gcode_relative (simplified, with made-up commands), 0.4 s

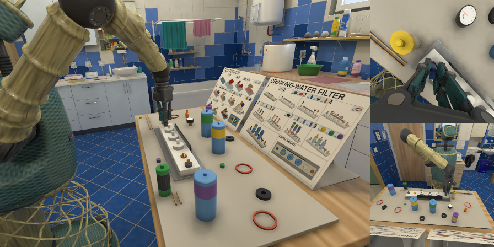R 632 11 93, 1 0 -100, 50 -87 0, 16. Base. Camera 495 -935 431, 22 90 -37, 96 -26 -5

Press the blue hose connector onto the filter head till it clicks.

G91 G1 X0.1 Y-0.2 Z-15.5 A0.0 B0.0 C0.0 S9.3
